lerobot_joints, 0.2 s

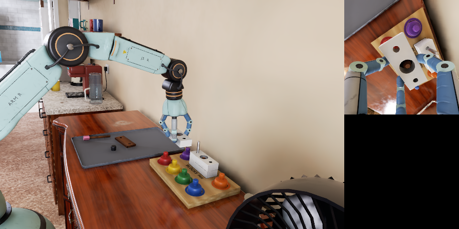R joints 120 41 69 5 66 64, -317 -556 1111, -6 -10 -99, -99 10 5, 56, tips 0 -34 146, 37 20 147, -28 13 145. Torso joints 308. Base. Camera -712 266 1480, 43 -85 -30, -88 -47 6
{"j1.pos": 119.9, "j2.pos": 40.9, "j3.pos": 68.9, "j4.pos": 4.6, "j5.pos": 66.1, "j6.pos": 64.1, "grip.pos": 39, "thumb_x.pos": 0.0, "thumb_y.pos": -34.2, "thumb_z.pos": 145.6, "index_x.pos": 36.7, "index_y.pos": 20.2, "index_z.pos": 146.8, "middle_x.pos": -28.4, "middle_y.pos": 13.4, "middle_z.pos": 145.2, "t1.pos": 308.2, "forward.pos": 0.0, "left.pos": 0.0, "turn_left.pos": 0.0}

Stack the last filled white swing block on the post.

{"j1.pos": 123.1, "j2.pos": 47.3, "j3.pos": 56.8, "j4.pos": 4.7, "j5.pos": 71.5, "j6.pos": 60.2, "grip.pos": 29, "thumb_x.pos": 0.0, "thumb_y.pos": -27.0, "thumb_z.pos": 143.4, "index_x.pos": 20.2, "index_y.pos": 9.9, "index_z.pos": 142.8, "middle_x.pos": -18.7, "middle_y.pos": 13.7, "middle_z.pos": 142.9, "t1.pos": 308.1, "forward.pos": 0.1, "left.pos": 0.0, "turn_left.pos": 0.0}
